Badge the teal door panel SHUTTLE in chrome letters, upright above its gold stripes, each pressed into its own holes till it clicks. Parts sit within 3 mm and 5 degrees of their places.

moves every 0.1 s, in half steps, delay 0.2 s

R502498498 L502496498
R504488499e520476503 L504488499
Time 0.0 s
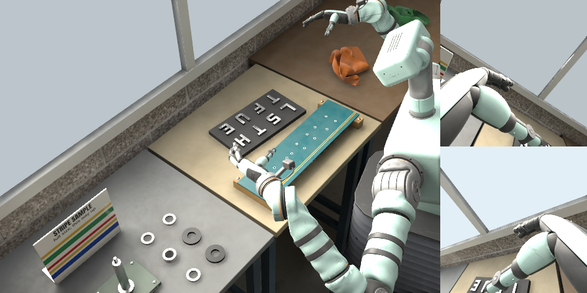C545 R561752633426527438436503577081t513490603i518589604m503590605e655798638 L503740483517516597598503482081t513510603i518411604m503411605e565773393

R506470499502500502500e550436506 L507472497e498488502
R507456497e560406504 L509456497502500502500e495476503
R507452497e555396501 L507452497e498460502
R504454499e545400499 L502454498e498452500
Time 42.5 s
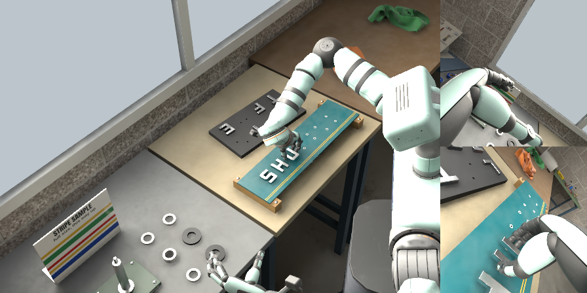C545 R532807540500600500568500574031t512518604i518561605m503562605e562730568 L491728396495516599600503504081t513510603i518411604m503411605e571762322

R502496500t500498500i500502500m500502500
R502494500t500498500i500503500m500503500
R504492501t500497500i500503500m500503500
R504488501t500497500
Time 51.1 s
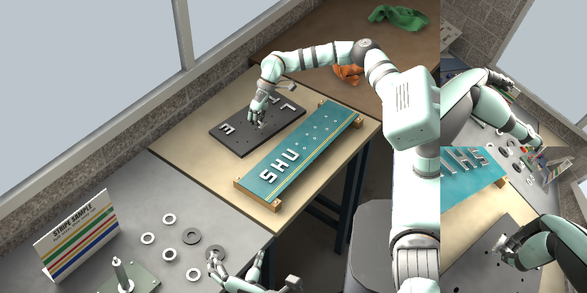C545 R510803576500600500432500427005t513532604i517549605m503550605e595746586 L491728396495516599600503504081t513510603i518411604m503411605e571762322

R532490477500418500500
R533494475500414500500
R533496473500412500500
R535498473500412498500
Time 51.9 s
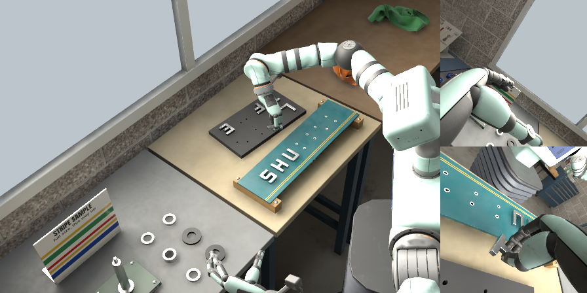C545 R523800566499600500546500411005t513532604i517549605m503550605e581744582 L491728396495516599600503504081t513510603i518411604m503411605e571762322

R535498473500412500500
R535498475500412498500
R535498475500412498500
R533498475500412500500
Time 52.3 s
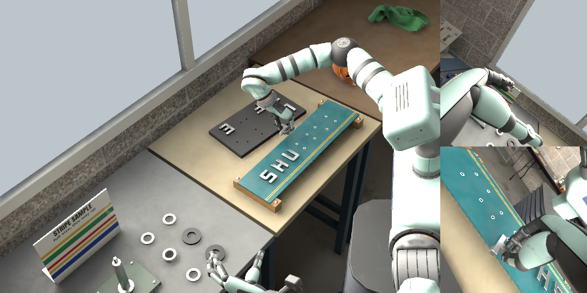C545 R530800560499600500591500459005t513532604i517549605m503550605e577739579 L491728396495516599600503504081t513510603i518411604m503411605e571762322

R535498475500414500500t500512495i500490496
R535500475500414500500
R532504477500416500500
R530508479500426500500
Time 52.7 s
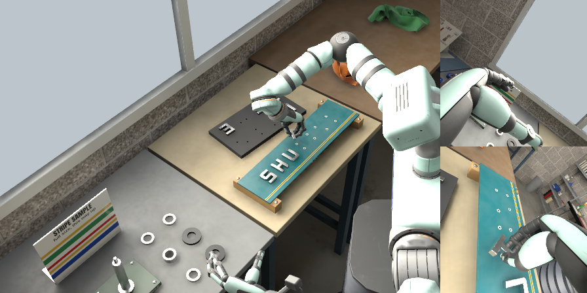C545 R537800555500600500597500524005t512532604i517549605m503550605e575732577 L491728396495516599600503504081t513510603i518411604m503411605e571762322

R525510482500440500500
R518508489500460498500
R509506495500476498500
R504506499
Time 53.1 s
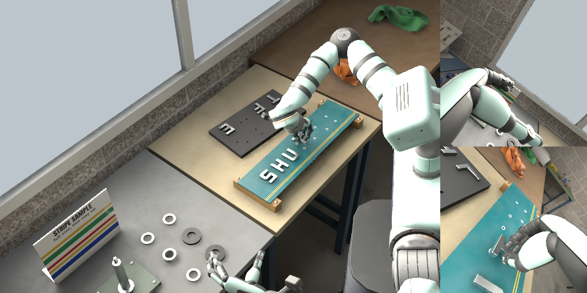C545 R542802550500600500572500570005t512531603i518549605m503550605e575728577 L491728396495516599600503504081t513510603i518411604m503411605e571762322

hold
R502500500
hold
hold
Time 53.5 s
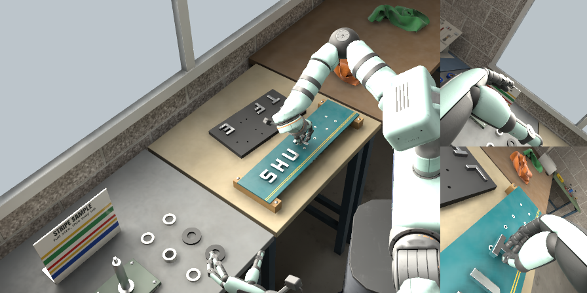C545 R543804550501600500566499575005t512531603i518549605m503550605e575728576 L491728396495516599600503504081t513510603i518411604m503411605e571762322

hold
R502500500502504500500t502513496i499492497
R500502500502510498500
R500502500502510498500
R500502502502506498500
R502504502
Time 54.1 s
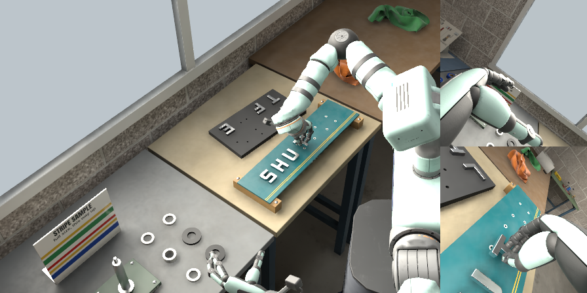C545 R543804550501600501569498572005t512531604i517549605m503550605e574729576 L491728396495516599600503504081t513510603i518411604m503411605e571762322

R502504500
R502506500
R502506500
R502504500
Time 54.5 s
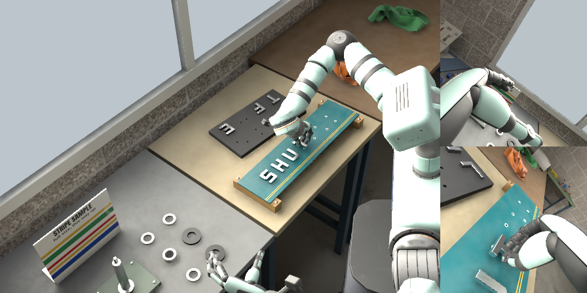C545 R543805550502600502571497570005t512532604i517549605m503550605e573730575 L491728396495516599600503504081t513510603i518411604m503411605e571762322

hold
hold
hold
R502498500t501507498i500495498m500498499
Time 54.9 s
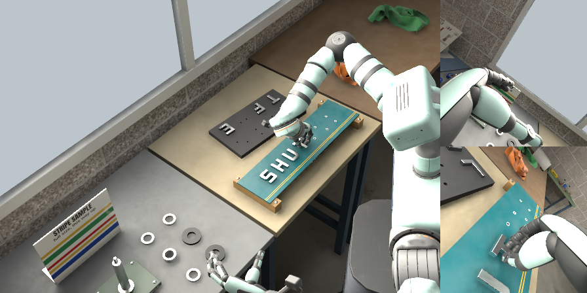C545 R543807550502600502571497570005t512532604i517549605m503550605e572731576 L491728396495516599600503504081t513510603i518411604m503411605e571762322

R502500500t500499500i500499500m500499500
Ri500501500m500501500
Rt500499500i500502500m500502500
R502496500t500498500i500502500m500502500
R502494500t500497500i500503500m500503500
R502492500i500502500m500502500
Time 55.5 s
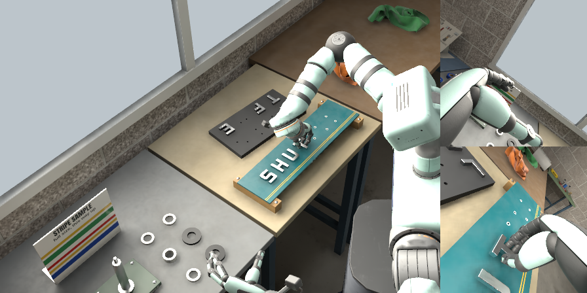C545 R543807550502600502571497570009t512530604i517551605m503552605e572731576 L491728396495516599600503504081t513510603i518411604m503411605e571762322

R502488500t501497500i500501500m500501500
R504486503t501497500
R505486505
R509488508498496502500i501501500
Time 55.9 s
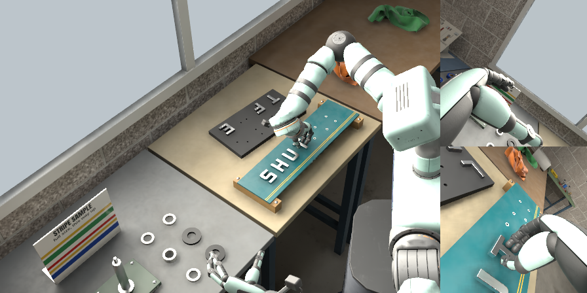C545 R543805550502600502571497570014t512527604i517553605m503554605e572730575 L491728396495516599600503504081t513510603i518411604m503411605e571762322

R512492512498492502500
R514496514498492502500
R512498512498494502500
R509504508498496502500
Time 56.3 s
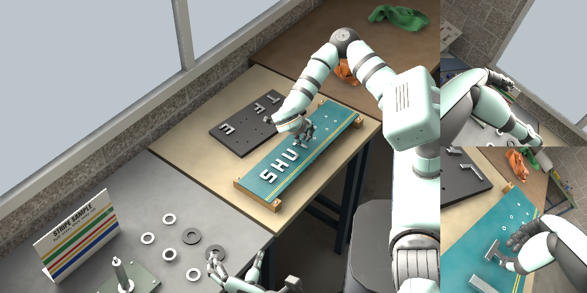C545 R544803551501600501569498573017t512525604i518554605m503554605e575728577 L491728396495516599600503504081t513510603i518411604m503411605e571762322

R505508505
R502512502
R502518500
R504524503t501499501
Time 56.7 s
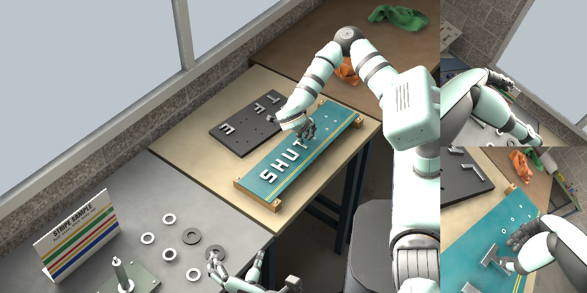C545 R545804553500600500567500575017t512525604i518554605m503554605e578728578 L491728396495516599600503504081t513510603i518411604m503411605e571762322

R503528505
R503528507t499496502
Rt499495502
Rt499493502
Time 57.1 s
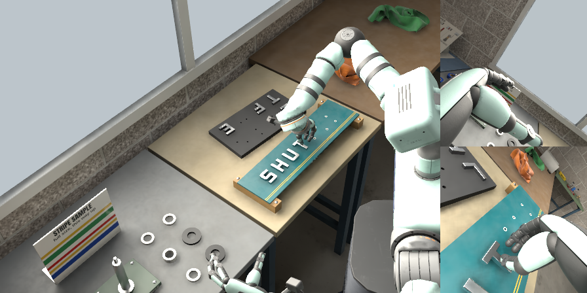C545 R545805552499600500567501575014t514528603i518554605m503554605e578729578 L492728395495515599600503504081t513510603i518411604m503411605e571762322

Rt499493503
R503526507t499492503
R503518507
R503508507t498489503i500501500m500502500
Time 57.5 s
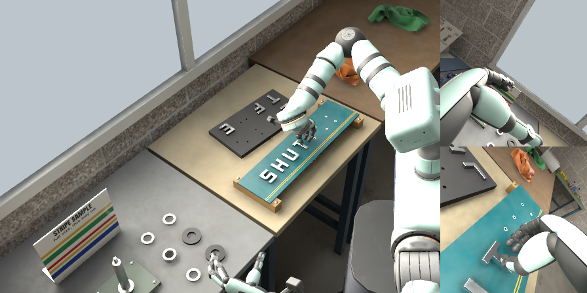C545 R545805552498600499567502575014t513528603i518554605m503554605e579729579 L492728395495516599600503504081t513510603i518411604m503411605e571761322

R501492506
R501474506503504496500t499489502i500501500
R498464510502518498500t500496500
R497464520500534500500t501503499
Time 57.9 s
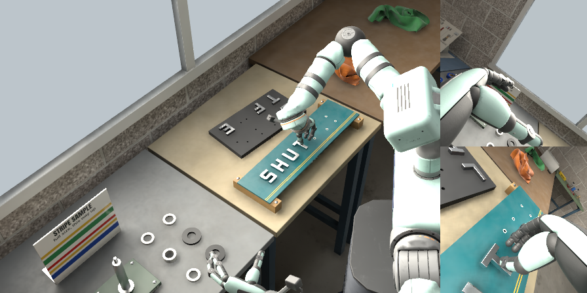C545 R545804554499600499567501575021t512522605i518555605m503556605e579728578 L491728396495516599600503504081t513510603i518411604m503411605e571762322

R492478535500554500500t501506499
R486492548500570500500
R482498556500578500500
R482498558500582500500
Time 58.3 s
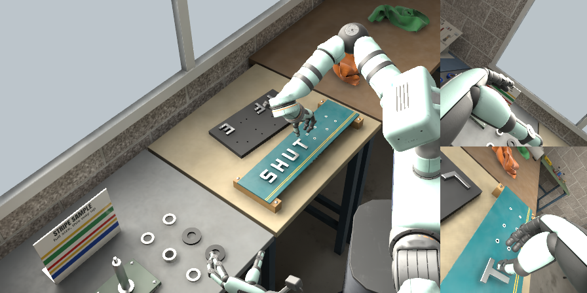C545 R543798559500600500587500549022t512521605i518555605m503556605e582727579 L492727395495516599600503504081t513510603i518411604m503411605e571762322

R482498558500584500500
R482498556502584500500
R484498556502584500500
R482498556500582500500
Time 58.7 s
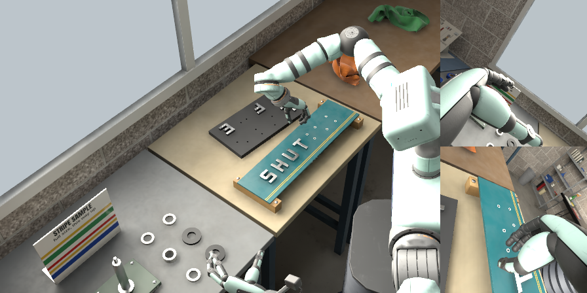C545 R539798571500600499600500496021t512522605i518555605m503556605e583730581 L491728396495516599600503504081t513510603i518411604m503411605e571762322

R482500558500584500500
R482500558502584500500
R482498558502584500500
R482498556502584502500
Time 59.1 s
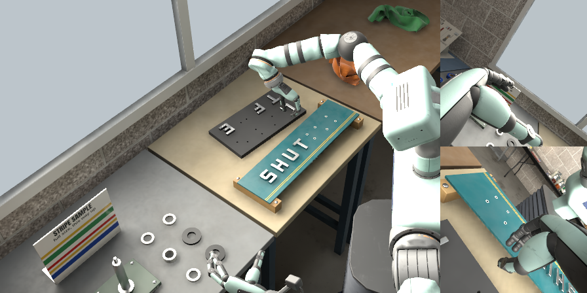C545 R535798583501600499577499436021t512522605i518555605m503556605e583736582 L491728396495516599600503504081t513510603i518411604m503411605e571762322

R482498556502584502500
R482498558502584500500
R482500558502582500500
R482502556502582500500
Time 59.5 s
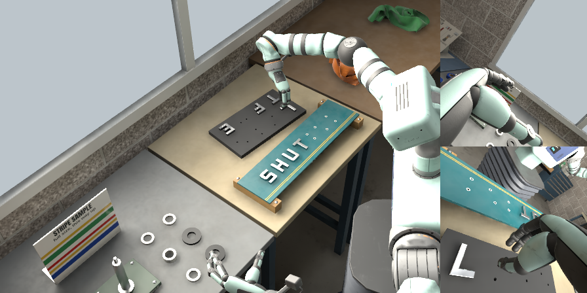C545 R530798596500600499522499402021t512522605i518555605m503556605e584741583 L491728396495516599600503504081t513510603i518411604m503411605e571762322

R483510554502582500500
R481518552502580502500
R484524544502568502500
R488524535502552502500
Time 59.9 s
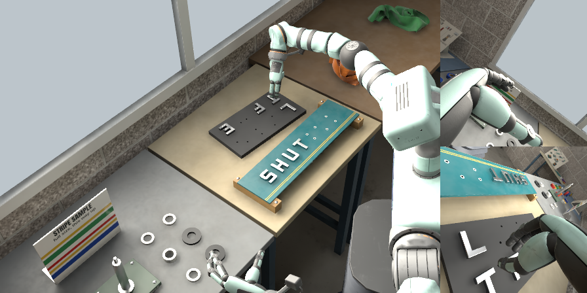C545 R526800609501600500460500409021t512522605i518555605m503556605e586746584 L491728396495516599600503504081t513510603i518411604m503411605e571762322

R492520521502532500500
R499514508502514500500
hold
hold
